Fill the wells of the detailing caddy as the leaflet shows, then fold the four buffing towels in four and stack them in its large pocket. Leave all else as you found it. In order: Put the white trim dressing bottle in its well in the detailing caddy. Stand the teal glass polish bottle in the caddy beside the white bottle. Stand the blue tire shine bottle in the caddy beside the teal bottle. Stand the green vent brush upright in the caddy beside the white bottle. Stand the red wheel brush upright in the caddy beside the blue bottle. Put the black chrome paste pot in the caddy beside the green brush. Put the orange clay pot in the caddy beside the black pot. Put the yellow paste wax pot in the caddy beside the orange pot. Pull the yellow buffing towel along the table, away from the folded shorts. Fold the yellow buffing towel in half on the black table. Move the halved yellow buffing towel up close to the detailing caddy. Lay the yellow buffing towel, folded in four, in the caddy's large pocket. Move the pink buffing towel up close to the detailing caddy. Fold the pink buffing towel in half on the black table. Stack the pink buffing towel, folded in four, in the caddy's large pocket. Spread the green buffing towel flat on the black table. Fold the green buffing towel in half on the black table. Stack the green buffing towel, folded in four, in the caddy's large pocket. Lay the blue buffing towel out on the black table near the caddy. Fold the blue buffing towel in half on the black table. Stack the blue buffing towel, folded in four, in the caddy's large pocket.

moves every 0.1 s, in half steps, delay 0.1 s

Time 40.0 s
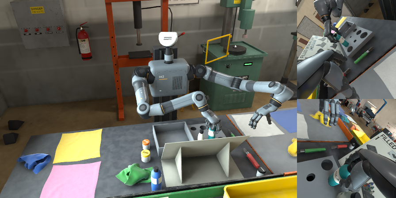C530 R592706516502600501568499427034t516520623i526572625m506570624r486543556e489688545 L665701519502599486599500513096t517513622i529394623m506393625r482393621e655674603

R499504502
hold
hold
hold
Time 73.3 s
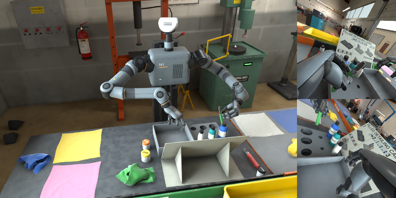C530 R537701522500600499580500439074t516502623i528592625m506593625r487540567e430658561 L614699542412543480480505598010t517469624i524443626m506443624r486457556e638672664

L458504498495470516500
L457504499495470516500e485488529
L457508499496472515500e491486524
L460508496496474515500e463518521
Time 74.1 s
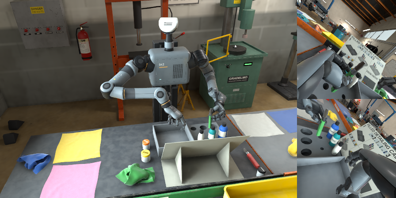C530 R537700522500600499580500439074t516502623i528592625m506593625r487540567e430658561 L595701539421521443442501581010t517469624i524443626m506443624r486457556e615682676

L439502467498492503500
L454508471e440528473
R503500500 L469520481e485514483
L483522492e509506492
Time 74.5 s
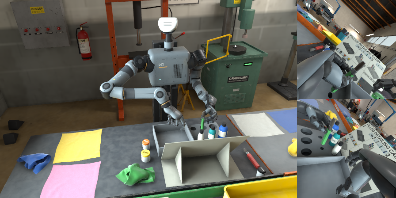C530 R536701521500600499580500439074t516502623i528592625m506593625r487540567e430658561 L582701533424517437436500577010t517469624i524443626m506443624r486457556e591692671

L494516498e514502498
L500508500e513500500
L500504500e507498501
Le502498501
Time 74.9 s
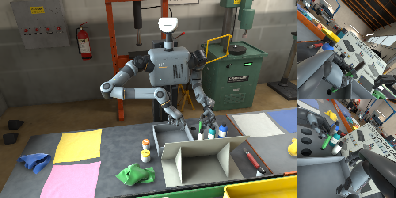C530 R537700522500600499580500439074t516502623i528592625m506593625r487540567e430658561 L580705532424517437436500577010t517469624i524443626m506443624r486457556e593693670

hold
hold
L502502501
hold
L503506502
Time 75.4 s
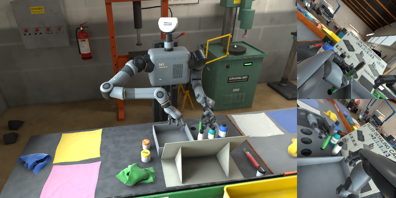C530 R537701521500600499580500439074t516502623i528592625m506593625r487540567e430658561 L580705532424517437436500577010t517469624i524443626m506443624r486457556e594693670

L503508502
L503510502
L503510502
hold
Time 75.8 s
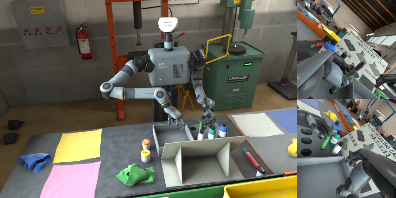C530 R537700522500600499580500439074t516502623i528592625m506593625r487540567e430658561 L581707532424517437436500577010t517469624i524443626m506443624r486457556e595692670

L502504501
hold
hold
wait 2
L498502499
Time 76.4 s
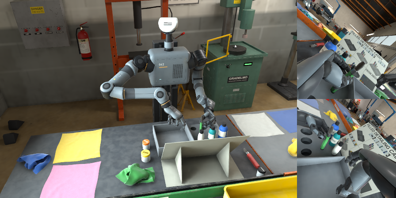C530 R537700521500600499580500439074t516502623i528592625m506593625r487540567e430658561 L581708532424517437436500577010t517469624i524443626m506443624r486457556e597692670

L498506499
L500506500
L500506500
L500508500
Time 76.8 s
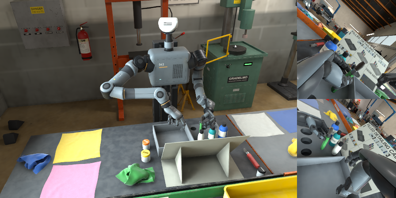C530 R537700521500600499580500439074t516502623i528592625m506593625r487540567e430658561 L581709532424517437436500577010t517469624i524443626m506443624r486457556e597692670

hold
L499504502
hold
hold
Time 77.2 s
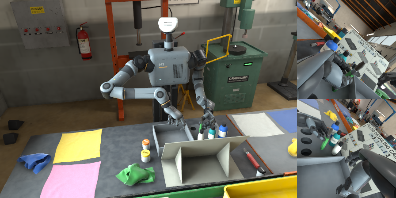C530 R537701521500600499580500439074t516502623i528592625m506593625r487540567e430658561 L581710532424517437436500577010t517469624i524443626m506443624r486457556e597692670

hold
L500502500
L500504500
L500508500
L500512500
L500514500
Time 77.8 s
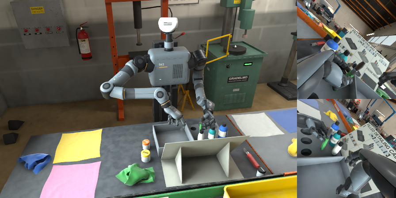C530 R537700521500600499580500439074t516502623i528592625m506593625r487540567e430658561 L581711532424517437436500577010t517469624i524443626m506443624r486457556e598692670

L500516500
L500516500
L500512500
L500510500
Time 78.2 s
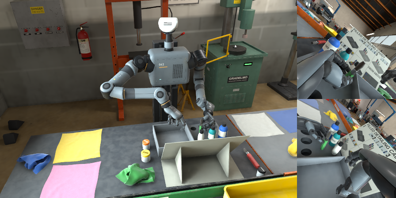C530 R537700521500600499580500439074t516502623i528592625m506593625r487540567e430658561 L581715532424517437436500577010t517469624i524443626m506443624r486457556e600692669

L500506500
hold
hold
L500506500t502489497i499507497m500504498
Lt499500500i500501500m500501500
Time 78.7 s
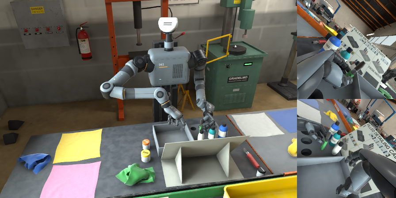C530 R537700522500600499580500439074t516502623i528592625m506593625r487540567e430658561 L581715532424517437436501577010t517469624i524443626m506443624r486457556e601692669

Lt500501500i500499500m500499500
Lt500502500i500499500m500498500
Lt500502500i500498500m500498500
L500500500t500502500i500497500m500497500
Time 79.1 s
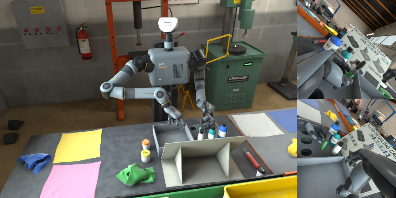C530 R537701522500600499580500439074t516502623i528592625m506593625r487540567e430658561 L581716532424517437436500577014t518472624i525441626m506441625r486457556e601692669

Lt500507500i501489499m500491500r500502504
Lt499506500i501489499m500490500r500503506
Lt499503500i501492499r500502507
Lr500501506
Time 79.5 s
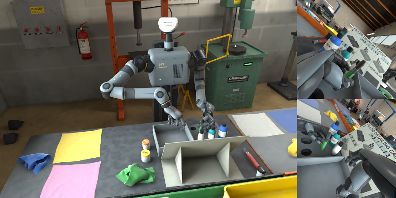C530 R537700522500600499580500439074t516502623i528592625m506593625r487540567e430658561 L581716532424517437436500577028t517477624i525433625m506433625r487459559e601692669

Lr500500504
Lr500500503
hold
hold
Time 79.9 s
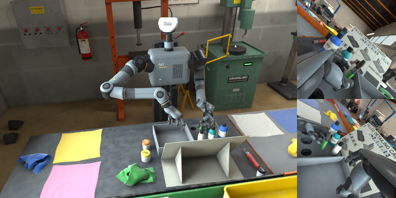C530 R537700521500600499580500439074t516502623i528592625m506593625r487540567e430658561 L581716532424517437436500577031t517477624i526430625m506430625r487460566e601692669

L506496505t500504500i500495500m500495500
L516492512t500505500i501494500m500494500
L527488524
L538486533i500498500
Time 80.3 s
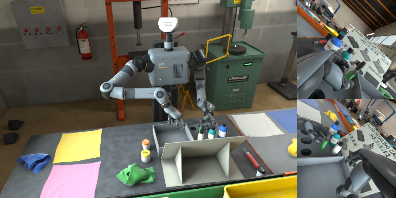C530 R537701521500600499580500439074t516502623i528592625m506593625r487540567e430658561 L582715534424517437436500577037t517480624i526426625m506426625r487460566e603691670

L551480536500506497500
L558476533502512494500
L558474521503520490500
L554476510504526488500
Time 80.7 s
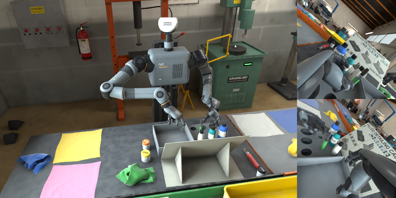C530 R537700522500600499580500439074t516502623i528592625m506593625r487540567e430658561 L593711541423520440439502579042t517482624i526424625m506424625r487460566e621679675

L547478502504530485500e643364427
L544480499505530484500e611360415
L541482500505528484500e582360407
L541480500504528485500e556368404
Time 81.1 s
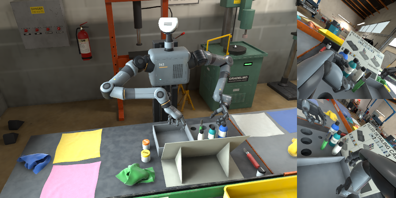C530 R537701521500600499580500439074t516502623i528592625m506593625r487540567e430658561 L604707543415530458457504590042t517482624i526424625m506424625r487460566e651650660

L544480499504530485500e531384410
L542482498505530484500
L541482497504528485500
L542480495502528484500
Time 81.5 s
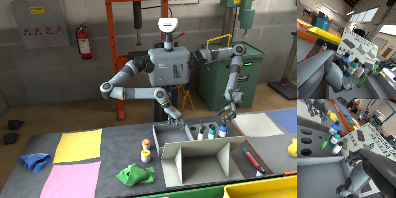C530 R537701522500600499580500439074t516502623i528592625m506593625r487540567e430658561 L614702543412542478478505597042t517482624i526424625m506424625r487460566e659625641

L541482494501528483500
L537484492498528483500
L533488488498526483500
L531492484497526482500
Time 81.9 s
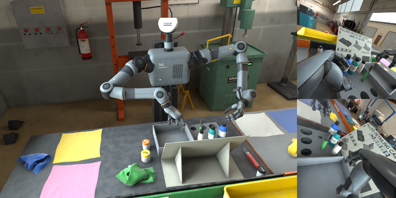C530 R537700521500600499580500439074t516502623i528592625m506593625r487540567e430658561 L623699542415553497500506600042t517482624i526424625m506424625r487460566e659619634

L528494481494526482500
L523494477491526483500
L520496475489526481500
L517498475489524481500
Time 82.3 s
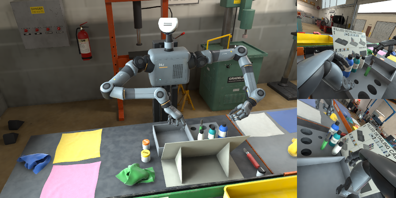C530 R537700521500600499580500439074t516502623i528592625m506593625r487540567e430658561 L629698539424564510521509597042t517482624i526424625m506424625r487460566e660628632

L516500474489524481500
L514500473488522483500
L508500483492514488500
hold
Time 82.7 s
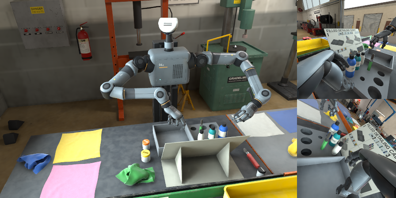C530 R537700521500600499580500439074t516502623i528592625m506593625r487540567e430658561 L633698533436575517539513591042t517482624i526424625m506424625r487460566e661636626

hold
hold
hold
hold
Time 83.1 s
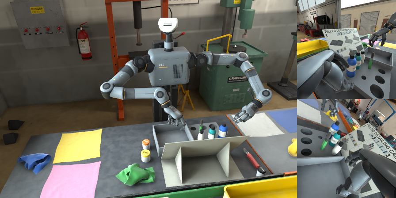C530 R537700522500600499580500439074t516502623i528592625m506593625r487540567e430658561 L633698533438576518542513590042t517482624i526424625m506424625r487460566e661636625

L504500485492510494500
L508502473486520486500
L511504468485522483500
L511504468487522482500
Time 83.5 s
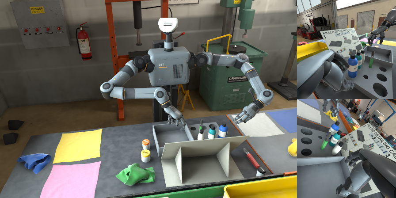C530 R537700522500600499580500439074t516502623i528592625m506593625r487540567e430658561 L634699530443580518549516586042t517482624i526424625m506424625r487460566e661639622

L509502469484524482500
L508504471484524482500
L508504471485522483500
L509504469485522483500
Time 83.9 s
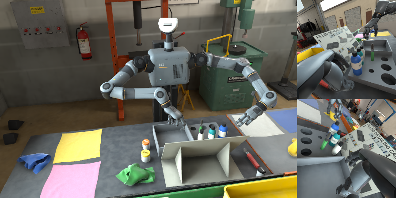C530 R537700521500600499580500439074t516502623i528592625m506593625r487540567e430658561 L637700523457589517565517574042t517482624i526424625m506424625r487460566e659643614

L509504469484522482500
L509504469484522482500
L508504471484522482500
L508504471484524482500
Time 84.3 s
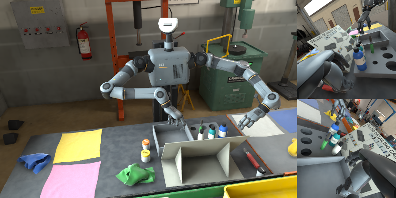C530 R537701521500600499580500439074t516502623i528592625m506593625r487540567e430658561 L639701516472595512579516560042t517482624i526424625m506424625r487460566e657646605

L510506472484524482500
L509506469487522482500
L508508468485522483500
L509510466484522482500
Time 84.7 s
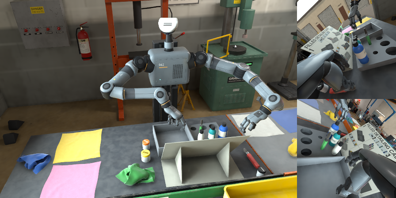C530 R537700521500600499580500439074t516502623i528592625m506593625r487540567e430658561 L641703509486599505590511543042t517482624i526424625m506424625r487460566e655647598

L507518465484522482500
L504524460482522483500
L501532457484520488500
L499538456488516490500
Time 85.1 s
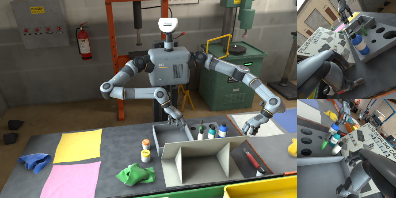C530 R537700522500600499580500439074t516502623i528592625m506593625r487540567e430658561 L643707501498600493597503526042t517482624i526424625m506424625r487460566e651648590

L497540459491510495500
L496542463493506497500
L496540466494504498500
L495536471494504498500
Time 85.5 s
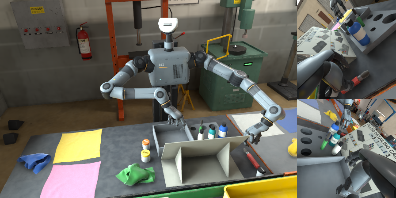C530 R537701521500600499580500439074t516502623i528592625m506593625r487540567e430658561 L643715492501599486599501517042t517482624i526424625m506424625r487460566e643653579

L495526478496504499500
L497516485
L499508494498500499500
L501502498
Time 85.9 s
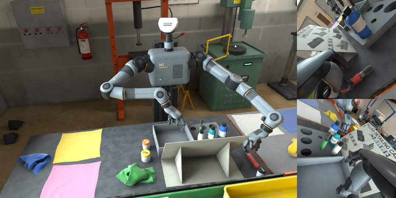C530 R537701521500600499580500439074t516502623i528592625m506593625r487540567e430658561 L642721486501599483599501514042t517482624i526424625m506424625r487460566e634655571

hold
hold
hold
hold
L499500502e504494501
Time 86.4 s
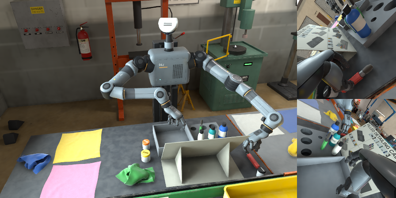C530 R537701521500600499580500439074t516502623i528592625m506593625r487540567e430658561 L642722486502598483599501514042t517482624i526424625m506424625r487460566e634655571

L499500502e509488502
Le510486500
hold
Le507490498
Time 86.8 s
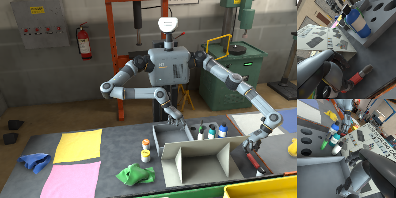C530 R537701522500600499580500439074t516502623i528592625m506593625r487540567e430658561 L642722486502598483599500514042t517482624i526424625m506424625r487460566e635653571

L499502502e508486499
Le508484499
L500504503
L502508501e500498497
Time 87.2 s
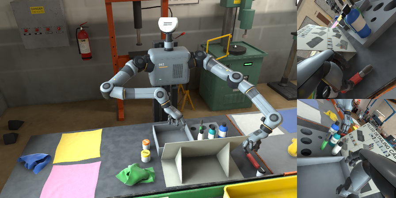C530 R537700521500600499580500439074t516502623i528592625m506593625r487540567e430657561 L642722486502598482599500514042t517482624i526424625m506424625r487460566e636650572

L500516503e498506496
L500524503e491516498
L502532504e482526493
L502532504500498500500
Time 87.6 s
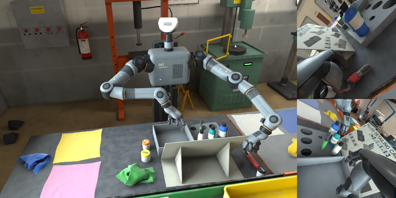C530 R537701521500600499580500439074t516502623i528592625m506593625r487540567e430658561 L642725487502598482599500514042t517482624i526424625m506424625r487460566e636652571

L499530504502498501500
L501530506e470530489
L500522500e478518493
L502510497
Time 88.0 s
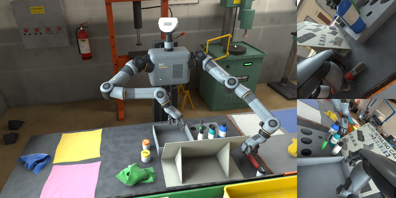C530 R537700521500600499580500439074t516502623i528592625m506593625r487540567e430658561 L642732488501599483599501515042t517482624i526424625m506424625r487460566e630658569

L504506498
hold
L500502500501500498500
hold
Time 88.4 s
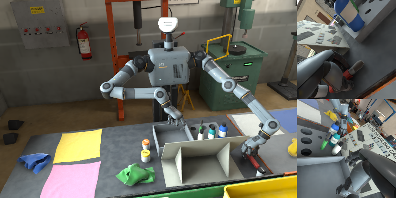C530 R537700522500600499580500439074t516502623i528592625m506593625r487540567e430658561 L642733487502598482599501515042t517482624i526424625m506424625r487460566e629659569

hold
Lt500494500i500504500m500505500
Lt500493500i500505500
Lm500505500
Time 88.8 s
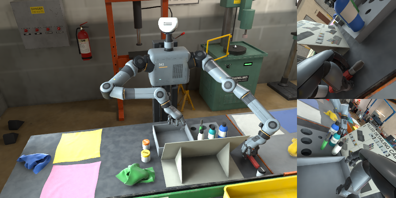C530 R537700522500600499580500439074t516502623i528592625m506593625r487540567e430658561 L642733487502598483599500515040t517481624i526424625m506425625r487460566e629659569

Lt500494500i500505500m500505500
Lt500495500i500505500m500505500
Lt500495500i500505500m500505500
Lt500495500i499505500m500505500
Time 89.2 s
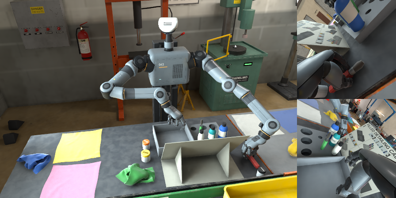C530 R537700522500600499580500439074t516502623i528592625m506593625r487540567e430658561 L642733487502598483599500515026t517473624i526429625m506431625r487460566e629659569

Lt500494500i499505500m500505500
Lt500499500i499506500m500501500
Lt500500499i499506499
Lt500494498i500502499m500503498
